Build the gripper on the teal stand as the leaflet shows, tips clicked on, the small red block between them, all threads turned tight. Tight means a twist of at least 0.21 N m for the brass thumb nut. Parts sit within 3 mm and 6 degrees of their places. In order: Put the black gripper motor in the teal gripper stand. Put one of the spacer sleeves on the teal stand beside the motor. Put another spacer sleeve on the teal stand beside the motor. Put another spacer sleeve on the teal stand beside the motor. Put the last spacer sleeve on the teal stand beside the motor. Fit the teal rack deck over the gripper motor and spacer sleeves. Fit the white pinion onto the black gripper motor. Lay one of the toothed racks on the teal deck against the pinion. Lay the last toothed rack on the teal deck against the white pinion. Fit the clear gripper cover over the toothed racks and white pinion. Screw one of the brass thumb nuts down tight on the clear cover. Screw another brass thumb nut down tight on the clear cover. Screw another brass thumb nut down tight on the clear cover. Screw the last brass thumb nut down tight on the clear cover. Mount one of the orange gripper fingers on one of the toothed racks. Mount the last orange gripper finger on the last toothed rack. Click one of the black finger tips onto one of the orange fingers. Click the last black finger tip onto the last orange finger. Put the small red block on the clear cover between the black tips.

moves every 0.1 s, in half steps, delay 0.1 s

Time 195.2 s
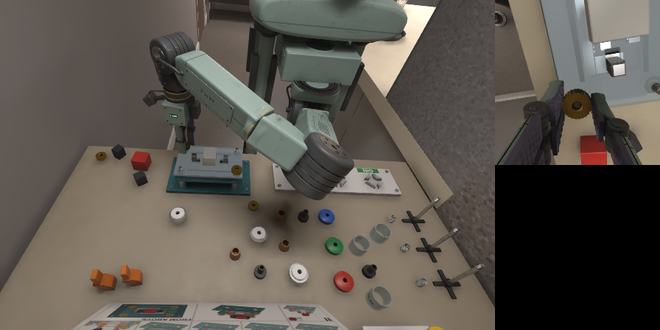C547 R469621375500600500475500403026e541582324

R502502501500618500500e498504499
R502502501498618499500e498502499
R502502501498616499500e503492502
R502502501500618500500e500502500
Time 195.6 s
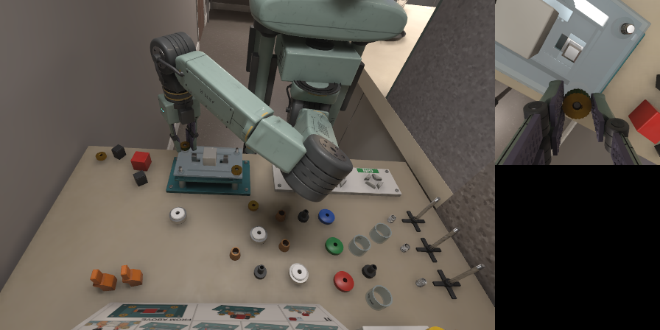C547 R469621375500600500411500454026e540583324

R500502500501614498500e503498499
R500500500500470500500e502494501
hold
hold
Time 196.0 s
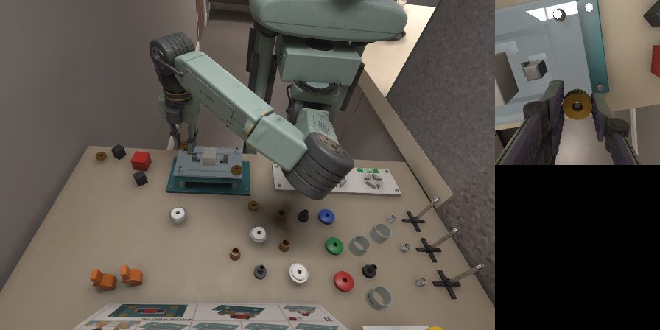C547 R469621375500600500400500504026e540581324

hold
hold
R500498500500508500500
R500498500500514500500
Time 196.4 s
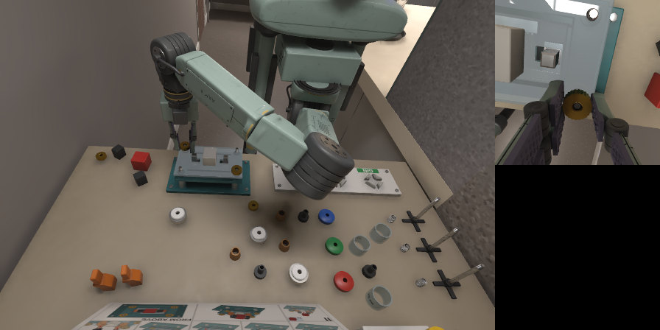C547 R469621375500600499402500483026e541581324

R500498500500516500500
R500498500500518500500
R500498500500518500500
R500498500500516500500
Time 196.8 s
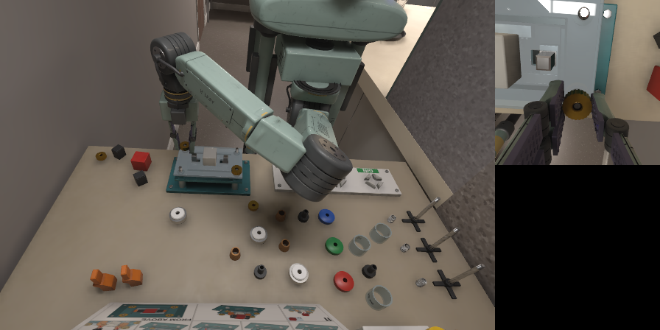C547 R469621375500600500400500493026e540583324

R500498500500512500490
R500498500500510500500
R500498500500508500500e502496501
R500498500500506500500e503492502
